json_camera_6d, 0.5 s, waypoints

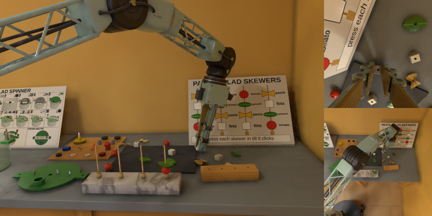R 153 140 1056, -19 97 14, 17 17 -97, 20. Base. Camera 404, -6 -98 -21
{"arm": {"position": [0.153, 0.140, 1.056], "rotation": [0.966, 0.164, 0.200, 0.172, 0.171, -0.970], "gripper": 0.020}, "base": [0.000, 0.000, 0.000]}

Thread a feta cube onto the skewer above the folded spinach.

{"arm": {"position": [0.119, 0.098, 0.990], "rotation": [0.984, 0.023, 0.176, 0.172, 0.129, -0.977], "gripper": 0.000}, "base": [0.000, 0.000, 0.000]}
